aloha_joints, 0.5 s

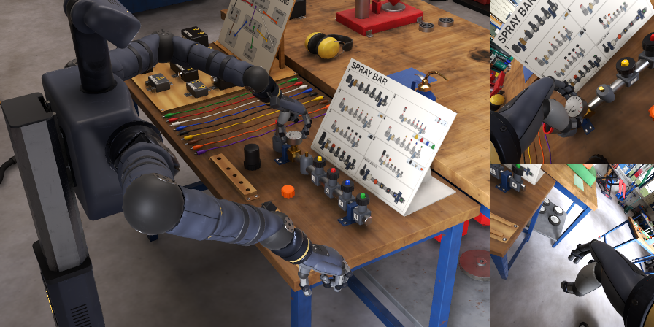R joints 35 120 -69 132 47 -24 63, 338 -466 982, 1 1 -100, 98 -18 0, 48, tips 15 15 125, 24 78 125, 6 78 126, -10 40 66, -21 39 59. L joints 83 38 -94 97 51 -61 61, 614 129 961, -1 1 -100, -99 15 1, 43, tips 15 -18 124, 24 -76 126, 7 -75 125, -10 -43 56, -22 -42 51. Torso joints 740. Base. Camera -232 -1348 1985, 35 76 -55, 89 -45 -5
[1.440, 0.660, -1.646, 1.686, 0.888, -1.067, 1.072, 0.45, 0.015, -0.018, 0.124, 0.024, -0.076, 0.126, 0.007, -0.075, 0.125, -0.010, -0.043, 0.056, -0.022, -0.042, 0.051, 0.614, 2.091, -1.203, 2.311, 0.814, -0.426, 1.108, 0.50, 0.015, 0.015, 0.125, 0.024, 0.078, 0.125, 0.006, 0.078, 0.126, -0.010, 0.040, 0.066, -0.021, 0.039, 0.059, 0.740, 0.000, 0.000, 0.000]

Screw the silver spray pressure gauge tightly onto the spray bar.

[1.452, 0.708, -1.644, 1.495, 1.594, -0.779, -0.166, 0.29, 0.016, -0.034, 0.121, 0.023, -0.066, 0.124, 0.006, -0.066, 0.122, -0.010, -0.043, 0.055, -0.022, -0.042, 0.051, 0.614, 2.096, -1.203, 2.314, 0.816, -0.423, 1.107, 0.49, 0.015, 0.016, 0.125, 0.024, 0.077, 0.125, 0.006, 0.078, 0.126, -0.010, 0.040, 0.066, -0.021, 0.039, 0.059, 0.739, 0.000, 0.000, 0.000]
